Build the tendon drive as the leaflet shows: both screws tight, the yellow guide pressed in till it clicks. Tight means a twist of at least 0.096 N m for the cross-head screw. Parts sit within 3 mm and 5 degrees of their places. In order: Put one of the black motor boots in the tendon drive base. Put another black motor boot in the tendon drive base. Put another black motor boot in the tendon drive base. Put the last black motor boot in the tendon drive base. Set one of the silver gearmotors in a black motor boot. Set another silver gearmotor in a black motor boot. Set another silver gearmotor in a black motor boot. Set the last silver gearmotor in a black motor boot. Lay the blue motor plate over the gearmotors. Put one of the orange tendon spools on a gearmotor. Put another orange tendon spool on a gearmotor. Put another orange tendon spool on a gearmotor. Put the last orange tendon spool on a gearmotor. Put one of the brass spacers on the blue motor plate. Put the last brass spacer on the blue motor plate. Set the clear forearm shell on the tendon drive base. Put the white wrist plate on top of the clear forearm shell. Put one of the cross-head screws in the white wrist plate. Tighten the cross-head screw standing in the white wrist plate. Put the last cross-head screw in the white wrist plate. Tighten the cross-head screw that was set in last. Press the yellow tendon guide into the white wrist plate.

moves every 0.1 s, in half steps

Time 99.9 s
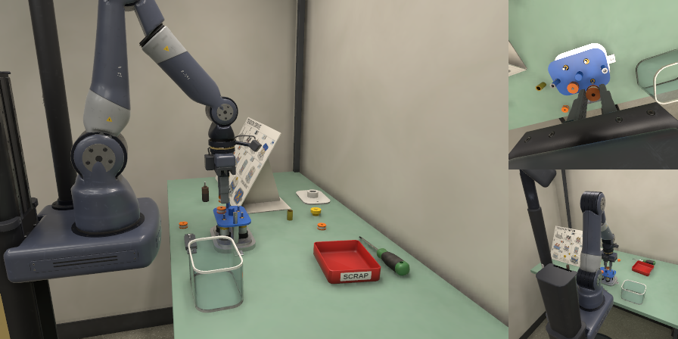C516 R481586471499600499524500403025e434459456

hold
hold
R500520500
R500540500
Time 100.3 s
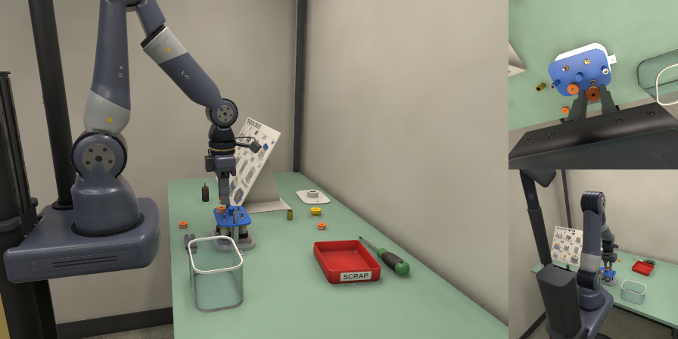C516 R481588472499600500524500403025e436460457

R502542499
R502532499
R500524500
R500520500
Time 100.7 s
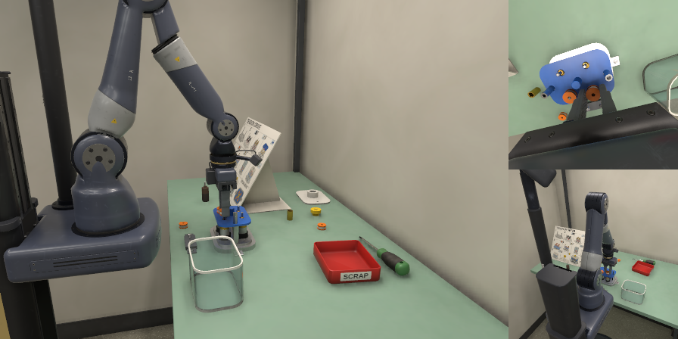C516 R481596472499600500524500403025e444463459

R499518498
R499516498
hold
hold
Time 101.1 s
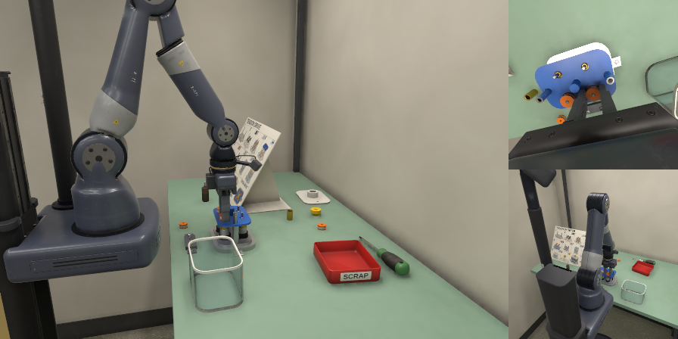C516 R481599472499600500524500403025e447464460

hold
R500504500500500500510
R500504500500500500507
hold
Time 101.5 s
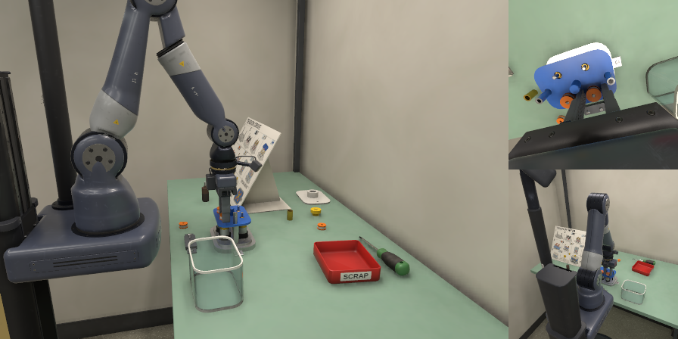C516 R481599472499600500524500403032e447464460

R499500498
R499494498
R502470499
R511446503
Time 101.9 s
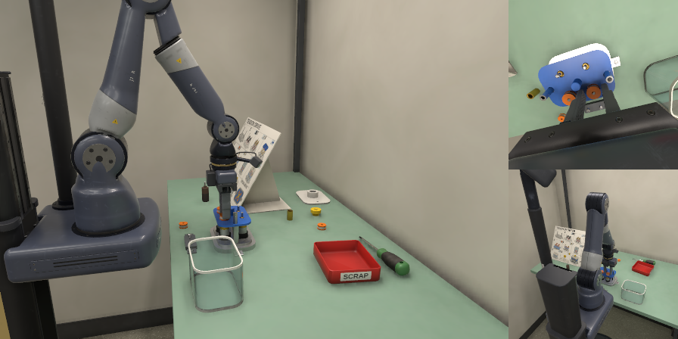C516 R482595472499600500524500403032e445463459

R543458515
R578486527500500500514
R598508534
R600520533
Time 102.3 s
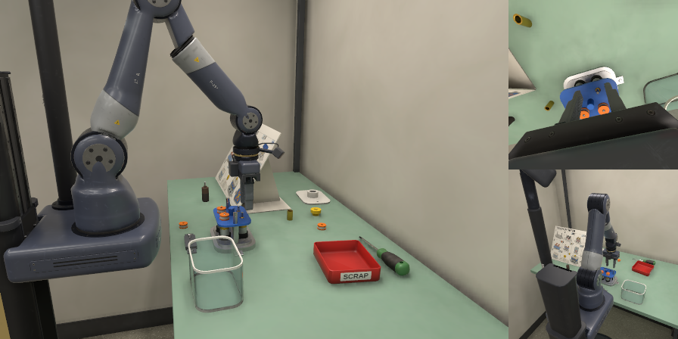C516 R499592478499600500524500403046e449465461

R601526535
R598524534
R600524533
R600526533501502498500
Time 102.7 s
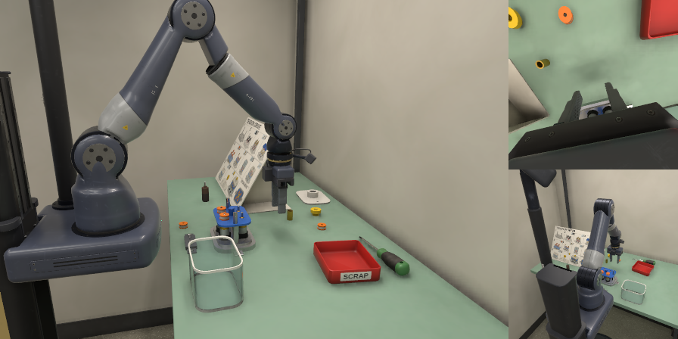C516 R521598485499600499524500403046e466475467

R598526534
R598524534
R598524534
R594522533
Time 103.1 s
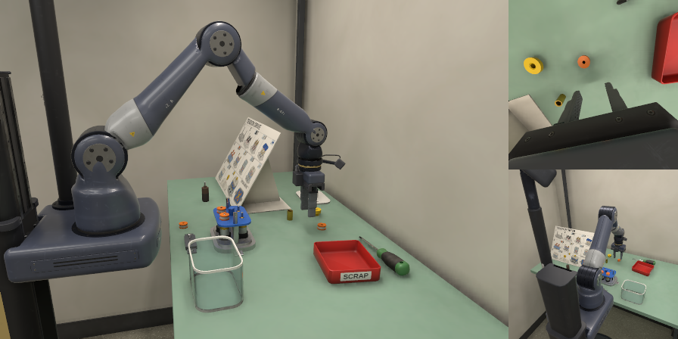C516 R542604493499600500523500403046e480489472

R571518525
R548512516
R525504508
hold
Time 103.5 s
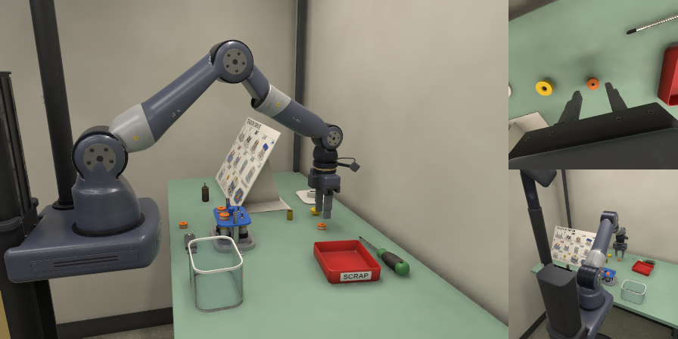C516 R551606496500600500523500403046e487498474

hold
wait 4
R498498499
hold
hold
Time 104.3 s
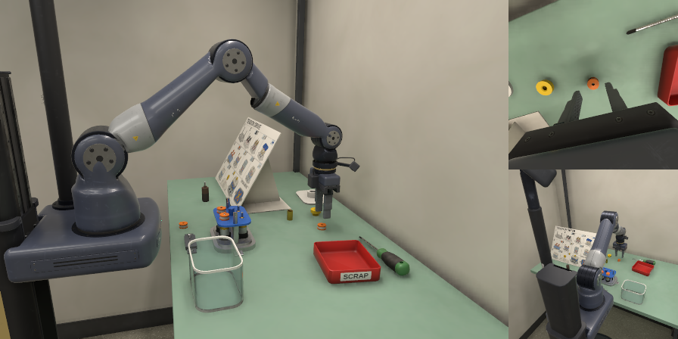C516 R551606496500600500523500403046e486498474

R498522499
R498546499
R498550499501500502500
R498538499
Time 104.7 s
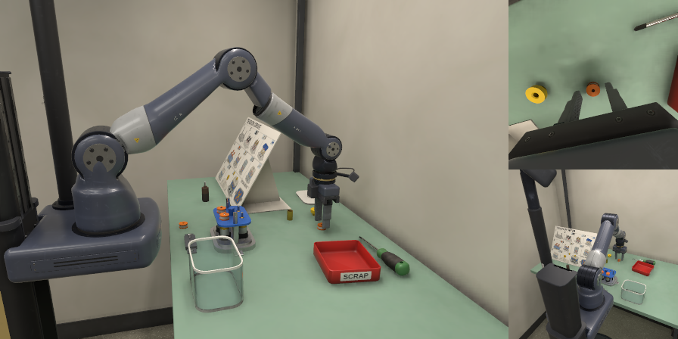C516 R551615496499600500523500403046e489502475

R498522499
hold
hold
R498498499500500500460
R499498498500500500460
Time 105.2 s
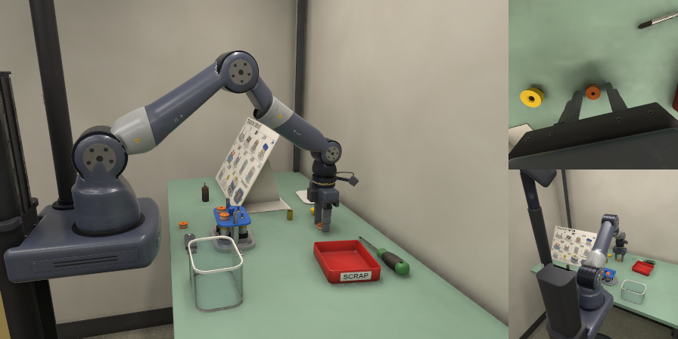C516 R551617496499600500523500403043e490504475

R499498498500500500460
R499498498500500500466
hold
hold
hold
